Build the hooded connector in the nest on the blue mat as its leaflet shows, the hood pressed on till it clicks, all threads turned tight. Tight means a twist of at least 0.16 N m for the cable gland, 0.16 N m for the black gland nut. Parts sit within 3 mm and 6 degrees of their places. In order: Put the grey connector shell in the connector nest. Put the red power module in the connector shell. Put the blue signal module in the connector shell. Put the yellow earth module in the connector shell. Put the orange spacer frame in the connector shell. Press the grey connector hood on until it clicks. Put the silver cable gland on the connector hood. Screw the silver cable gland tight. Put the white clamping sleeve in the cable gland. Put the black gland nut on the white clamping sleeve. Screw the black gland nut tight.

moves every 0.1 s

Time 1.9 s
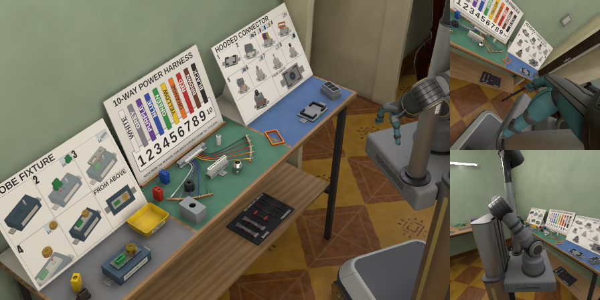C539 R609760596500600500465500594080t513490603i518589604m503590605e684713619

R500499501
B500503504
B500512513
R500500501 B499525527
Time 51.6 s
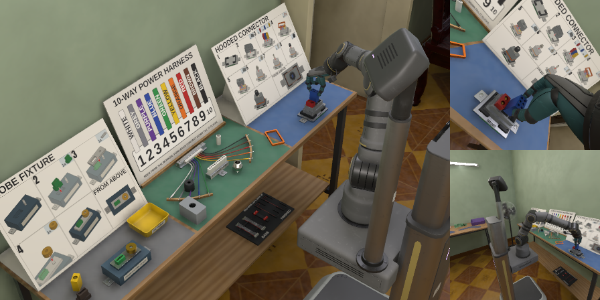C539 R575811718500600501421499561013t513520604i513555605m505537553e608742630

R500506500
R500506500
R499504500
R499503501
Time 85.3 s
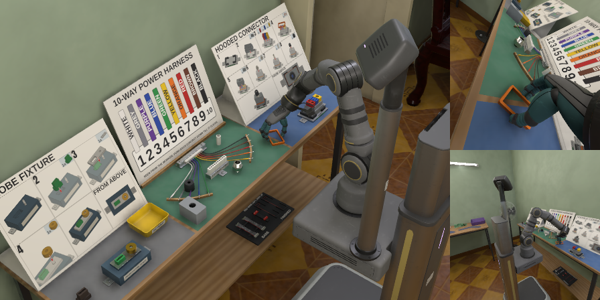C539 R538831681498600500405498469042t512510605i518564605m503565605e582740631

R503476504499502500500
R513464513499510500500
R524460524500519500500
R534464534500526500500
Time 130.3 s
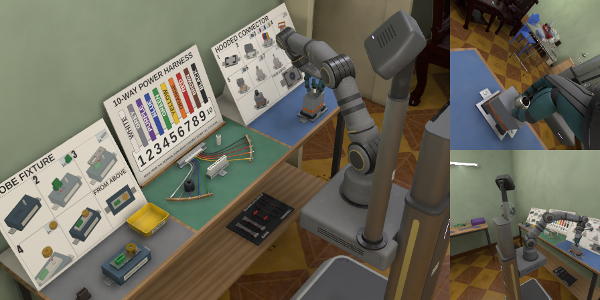C539 R575810717500600500589500455015t513520604i513558605m505537553e582751656

R500498500500498500500t501508498i501491498
R500498500500492500500t500501500i500499500
R500498500501474500500t500499500i500501500
R500499500501454500500t500499500i500502500
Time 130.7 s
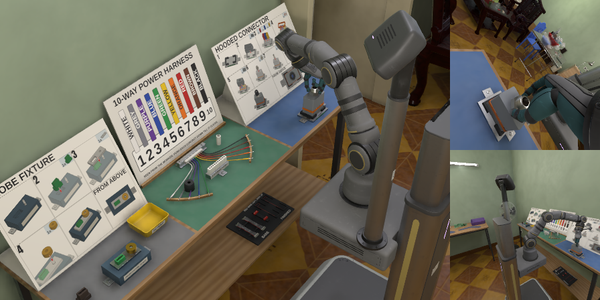C539 R575809718500600500596500472017t513519604i513560605m505537553e582749654

R500499500500440500500t500498500i500502500
R500499500500435500500t500497500i500502500
R500499500500434500500t499496500i500503500
R500500500500434500500t499497500
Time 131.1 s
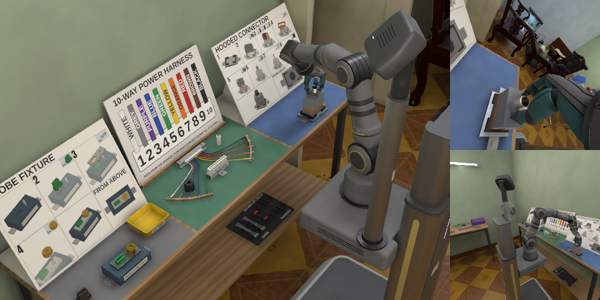C539 R575809718500600500587500549022t513515605i513563605m505537553e590739640

R500500500500435500500m500500501
R499500500500436500500m500499505
R500499500501439500500t500501500m500500505
R499500500500442501500t500501500m500500505
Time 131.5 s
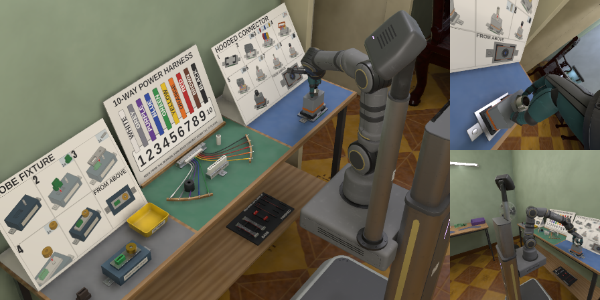C539 R574809717500600499527500596024t513514605i513564605m505537557e601735627

R500500501500447501500m500500505
R500499502500453501500
R501499502501457501500
R501499502500459501500
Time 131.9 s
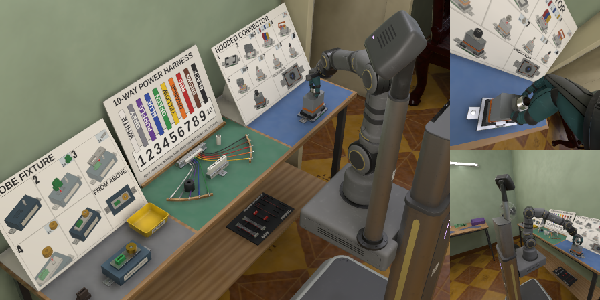C539 R574809717500600499469501595023t513515605i513564605m505536562e606734623

R501500501500457500500
R500499501500455500500
R499499501501450501500
R498499502500444501500
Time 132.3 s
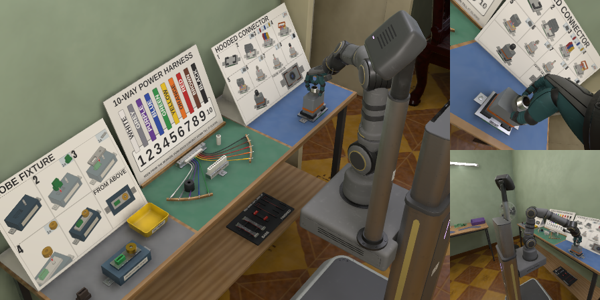C539 R575809717501600499423501564023t513515605i513564605m505537562e603735629

R499499502501438501500
R499499501500435501500m500500501
R500500500500434501500
R500501499499434500500
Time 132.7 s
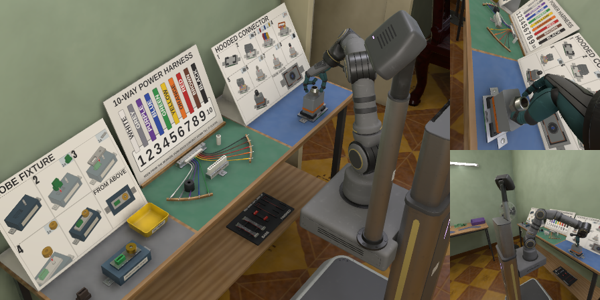C539 R574809717500600501400500490023t513515605i513564605m505536563e596740645

R500501499499437500500
R500501499499444500500
R500501500499458500500
R500501500499477500500
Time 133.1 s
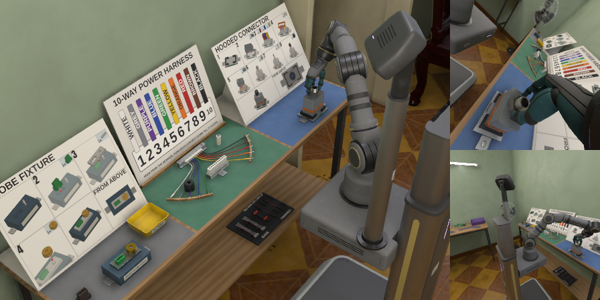C539 R574809717500600500426500433023t513515605i513564605m505536563e592749659

hold
hold
hold
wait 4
Rt500505500i500495500
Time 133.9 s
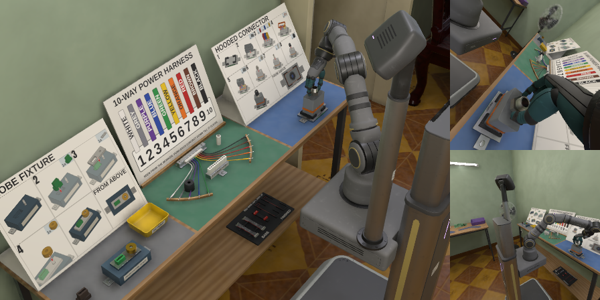C539 R574809717500600500428500431023t513515605i513564605m505536563e592751661

R500500500500501500500
R500500500500504500500t500505500i500495500
R500500500500509500500t500499500i500495500
R499500500500527500500t500499500i500495500
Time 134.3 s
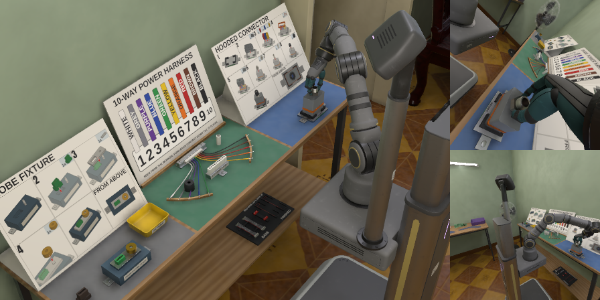C539 R574809717500600500423500436018t513517605i513558606m505536563e592750660

R499500501500546500500t500502500i500499500
R500500501500560500500t500508499i500495499m500500499
R500500501500565500500t502514497i501490497m500500497
R500500500500565500500t502516496i501486496
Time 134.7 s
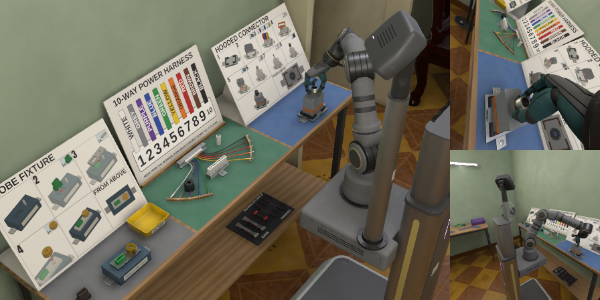C539 R574810718500600500400500502016t512518605i513557605m505537561e596741648

R500499500500565500500m500500497
R500499500500564500500t503516496i502486496m500500497
R501500500500563499500
R500500500501556499500m500500497
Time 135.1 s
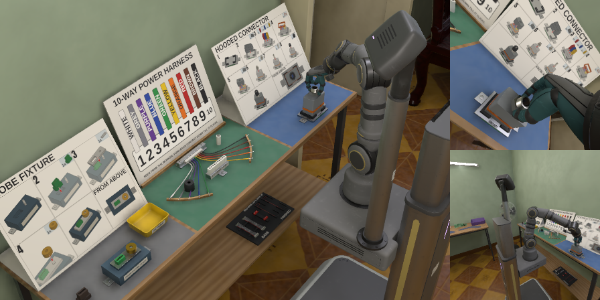C539 R575810717500600498431502573015t512520604i513558605m505537558e602735630

R500499500501548500500
R499499500501542500500t502514497m500500497
R499499500501541500500
R499499501500541499500
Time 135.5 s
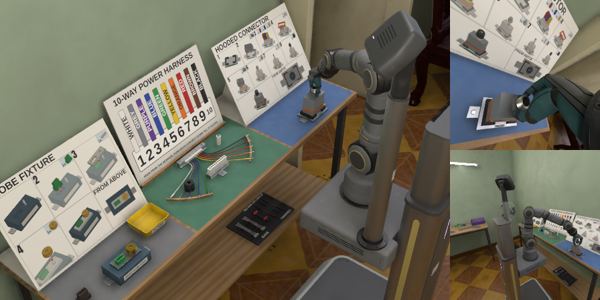C539 R575810717499600499478501598015t511520604i513558606m505537554e606734623

R499500501500542499500t503513497m500501498
R500500501500547498500
R500500501500555498500
R500499502501562498500
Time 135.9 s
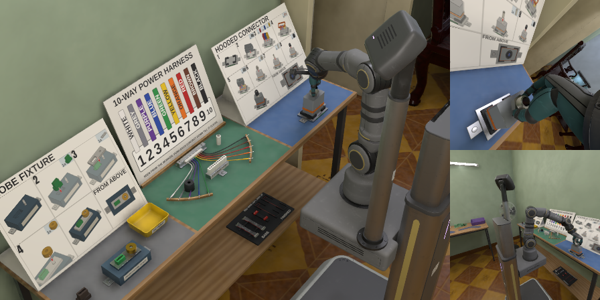C539 R575810717499600499537502593015t512520604i513558605m505538553e602735626

R500499502501565498500
R500499501500566498500
R500499500500566499500
R500500500499566499500
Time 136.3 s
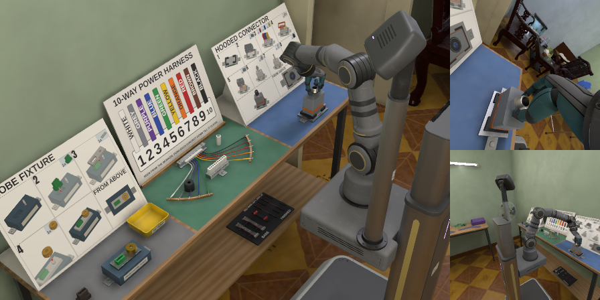C539 R575810717499600501593501537015t512520604i513558605m505538553e591739639

R500499500499566499500
R500499500499561499500
R499499500499555499500
R500499500499539499500
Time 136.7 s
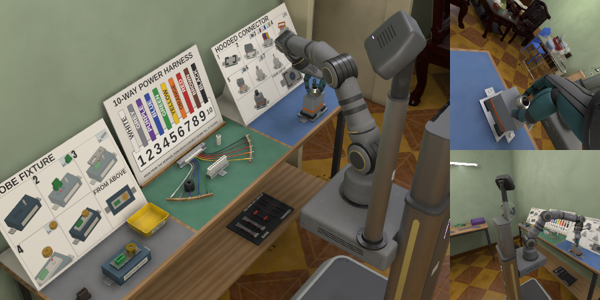C539 R575810717500600501594501466015t513520604i513558606m505538553e582748652

R500499500499522500500
hold
hold
hold
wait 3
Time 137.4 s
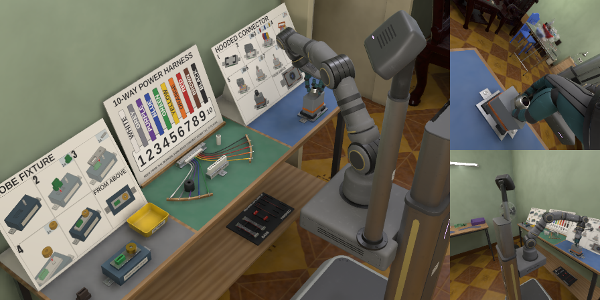C539 R575810717500600500589500455015t513520604i513558605m505538553e581751656

hold
R500499500500498500500t501510498i501489497
R500499500500492500500t500503500i500497500
R500499501500474500500t500499500i500501500
R500499501500454500500t500499500i500501500
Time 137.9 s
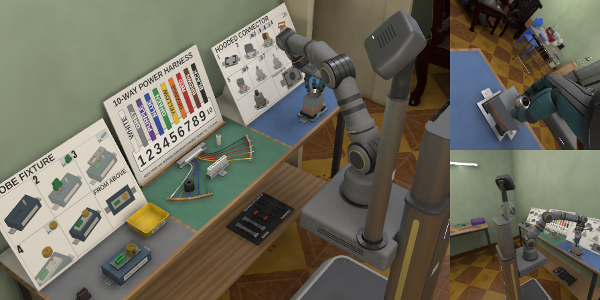C539 R575810717500600500594500465017t513519605i513559606m505538553e582749654

R500499500500440500500t500498500i501502500
R500499500500435500500t500497500i501502500
R500499500500434500500t499495500i500505500m500499502
R500499500501434500500m500500505
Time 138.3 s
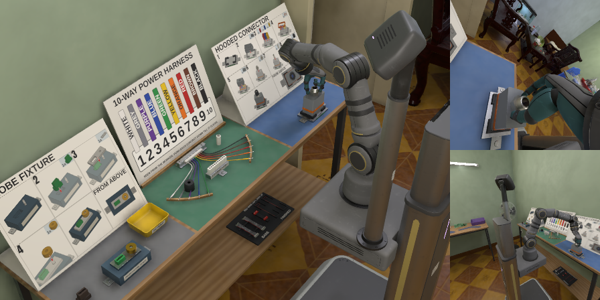C539 R575810718499600499592501539022t513515605i513562606m505537553e590739640

R500499500501434500500t499498500m500499506
R499499500500435500500t500500499i500500499m500499506
R499500500500439500500t500501500m500500505
R500500500500442500500m500500503
